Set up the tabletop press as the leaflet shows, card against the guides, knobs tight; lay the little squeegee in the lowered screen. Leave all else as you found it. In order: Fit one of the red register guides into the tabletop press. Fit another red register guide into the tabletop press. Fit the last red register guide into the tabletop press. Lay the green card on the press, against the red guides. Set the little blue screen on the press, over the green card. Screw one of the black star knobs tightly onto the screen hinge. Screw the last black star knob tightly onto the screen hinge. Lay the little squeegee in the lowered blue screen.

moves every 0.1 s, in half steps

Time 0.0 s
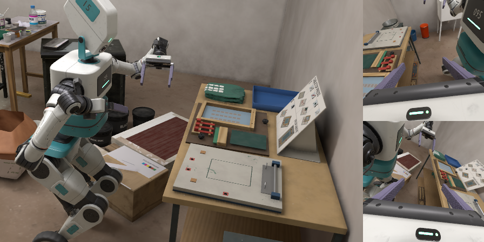C526 R444673609541546579591469471128e376705565 L483684719496556417400505508128e451702813

hold
R500496500 L500496500
R500488500e500488500 L500488500e500488500
R500478500e500476500 L500478500e498476501
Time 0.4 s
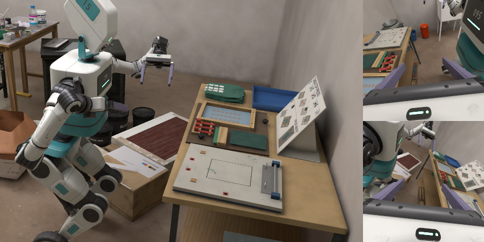C526 R444670609541546579591469471128e376703565 L483682719496556417400504508128e452700813

R500466500e500466500 L500466500e500466500
R500458500e501458497 L500458500e504460498
R500452500e503454497 L500450500e506456498
R500456500e502456499 L500456500e502458499
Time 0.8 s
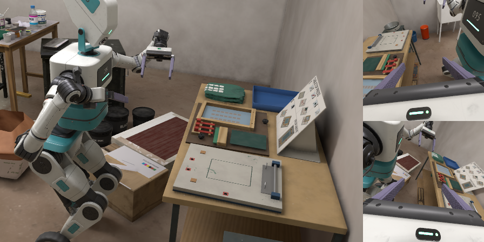C526 R444661609541546579591469471128e376694565 L483672719496556417400505508128e452692812

R500458500e500458500 L500458500e500458500
R500458500e500460500 L500458500e500458500
R500458500e500458500 L500458500e500458500
R500460500e500460500 L500460500e498460501
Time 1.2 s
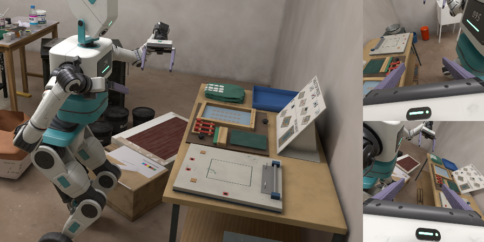C526 R444651609541546579591469471128e376685565 L483663719496556417400505508128e453682812

R500460500e500460500 L500460500e500460500
R500462500e500462500 L500462500e498462501
R500462500e500462500 L500462500e500462500
R500464500e498464501 L500464500e498464501
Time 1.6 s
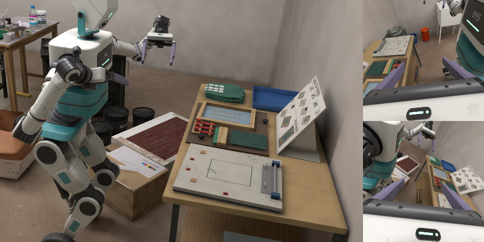C526 R444643609541546579591469471128e376676565 L483654719496556417400505508128e453674812

R500462500e500462500 L500462500e500462500
R500462500e500462500 L500462500e500462500
R500462500e500462500 L500462500e500462500
R500462500e500462500 L500464500e500462500
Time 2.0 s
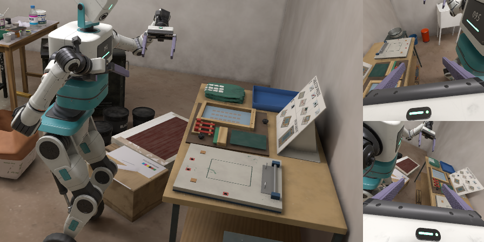C526 R444634609541546579591469471128e376668565 L483646719496556417400505508128e453665813

R500464500e500464500 L500464500e500464500
R500468500e499468503 L500468500e498466501
R500474500e498474505 L500474500e494470500
R500486500e498484505 L500486500e494480500
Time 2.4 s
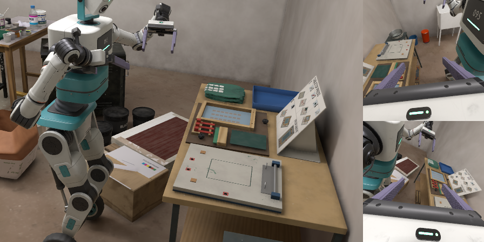C526 R444628609541546579591469471128e376660565 L483640719496556417400505508128e452658813

hold
hold
hold
L500498500
hold
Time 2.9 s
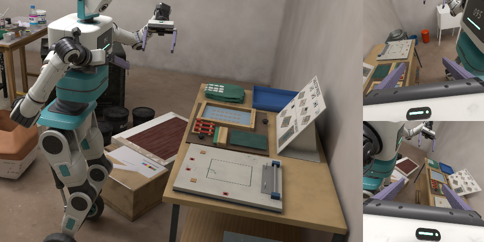C526 R444628609541546579591469471128e376660565 L483640719496556417400505508128e451657813

B500500498
B500500492
B500500483
B500500474
